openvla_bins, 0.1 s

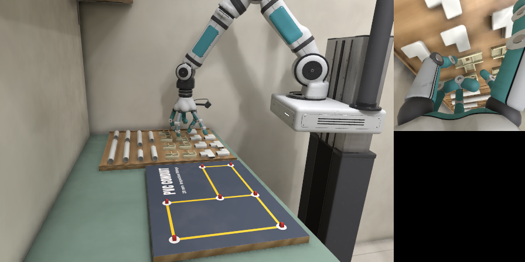R -52 -4 1181, -3 96 28, -86 12 -49, 59, tips 0 -19 146, 111 -36 130, 34 47 147, -22 30 147, 20 6 93. Base. Camera 387, 3 -96 -28

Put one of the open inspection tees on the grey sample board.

128 131 129 128 128 128 95 128 128 128 128 128 128 128 128 128 128 128 128 128 128 128 128 128 128
